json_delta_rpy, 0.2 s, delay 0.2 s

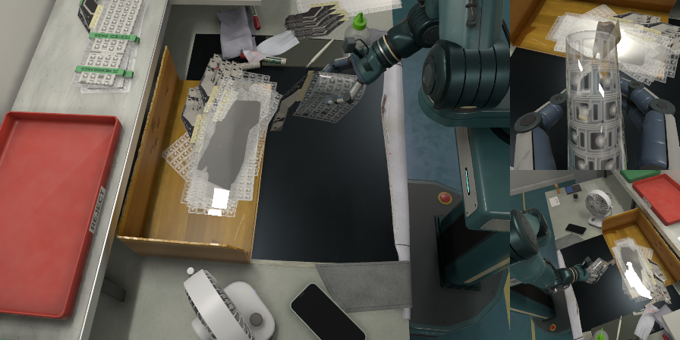R 383 -123 185, 75 23 -62, 29 -96 -2, 35, tips 0 -25 122, 10 23 123, -10 24 123. Camera 429 429 933, 11 -43 -90, -99 -10 -7

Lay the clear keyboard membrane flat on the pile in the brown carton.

{"arm": {"position": {"x": 40.9, "y": -17.5, "z": 1.4}, "rotation": {"roll": -0.1, "pitch": -0.3, "yaw": -5.0}, "grip": 0.32}}
